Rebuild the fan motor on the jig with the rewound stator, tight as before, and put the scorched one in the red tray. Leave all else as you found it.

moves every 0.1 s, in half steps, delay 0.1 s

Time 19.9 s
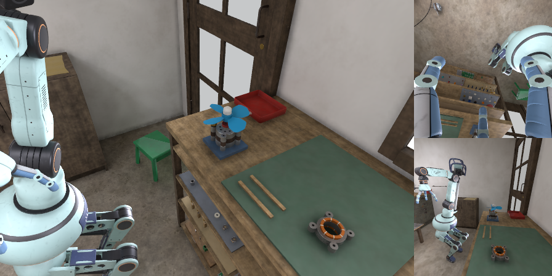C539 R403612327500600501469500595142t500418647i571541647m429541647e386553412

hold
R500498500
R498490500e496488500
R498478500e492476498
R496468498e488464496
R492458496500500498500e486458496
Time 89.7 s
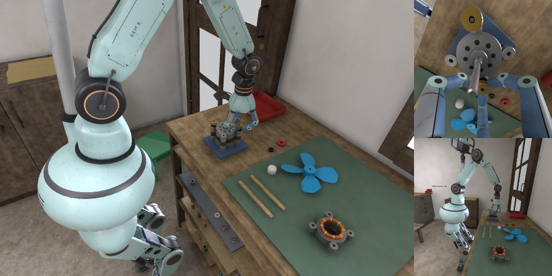C539 R531643439500600500568500573018t500482631i515508631m485508631e483511420

R500498500500426500500
R500498500500442500500
R500494500500472500500
R500494500
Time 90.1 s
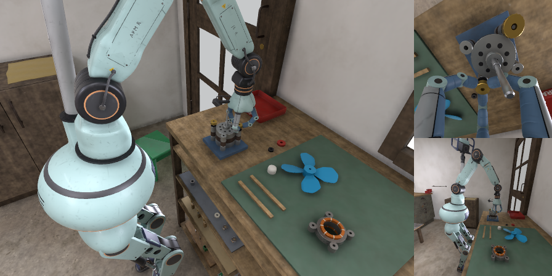C539 R531643439500600500534500594018t500482631i515508631m485508631e483510420

R500496500
hold
hold
hold
R500478500
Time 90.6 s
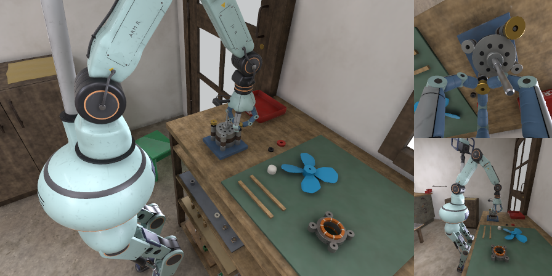C539 R531642439500600500534500594018t500482631i515508631m485508631e482510420

R500452500
R498424502
R490406508500498500500
R463422533500496500500
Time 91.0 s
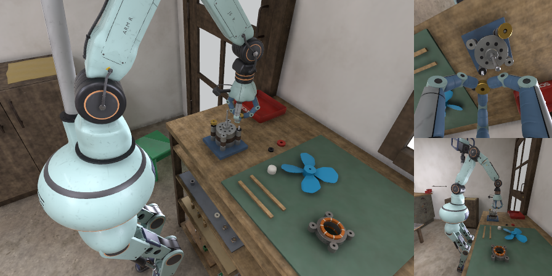C539 R530627440500600500534500594018t500482631i515508631m485508631e473503416

R436452560500496500500
R418488578500494500500
R412512583500494502500
R410520587500492502500
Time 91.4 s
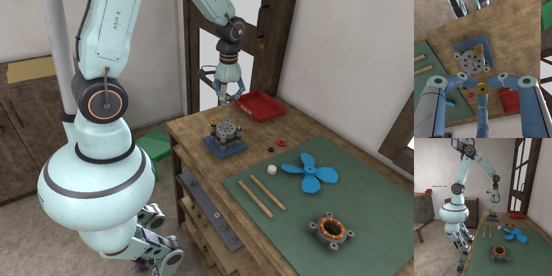C539 R513623455501600499530500595018t500482631i515508631m485508631e463499418

R412524585502492502500
R416538578502494502500
R428554566502496502500i494496496
R453576545
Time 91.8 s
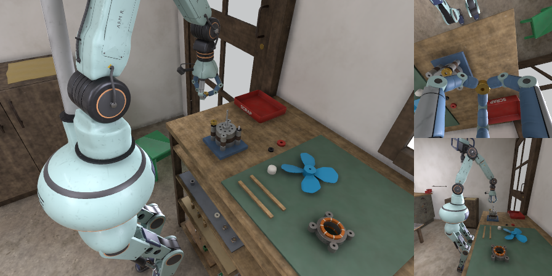C539 R495630471500600499525501597018t500482631i515508631m485508631e461501426

R479590523502498500500
R492598508
R498598502
R500596498
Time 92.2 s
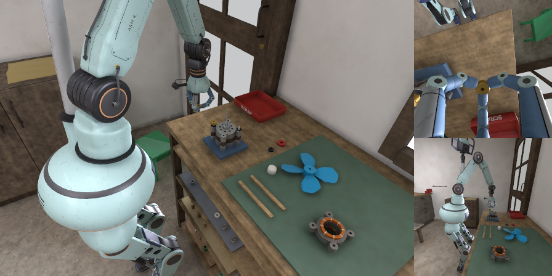C539 R492651474500600500525500597018t500482631i515508631m485508631e470511439

R500590500
R500574500
R500550500
R500524500
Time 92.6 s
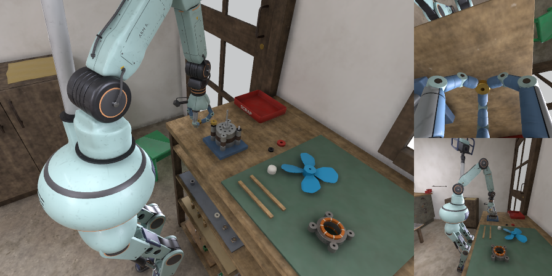C539 R492667473500600500525500597018t500482631i515508631m485508631e477522449

R500506500
Rm506496496
hold
Rt500503499i495497497m505497497
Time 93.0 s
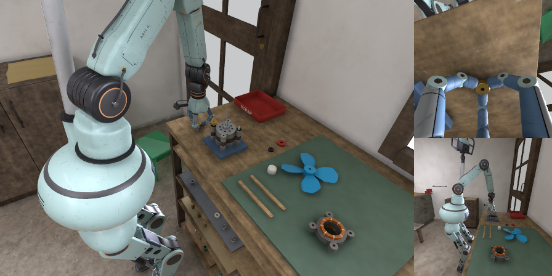C539 R492667473500600500525500597018t500482631i515508631m485508631e477522449

Rt500501499i498499499m502499499
R500498500t500499500i501501500m499501500
R500496500t500497500i503502500m498502500
R500492500t500495500i504502500m496503500
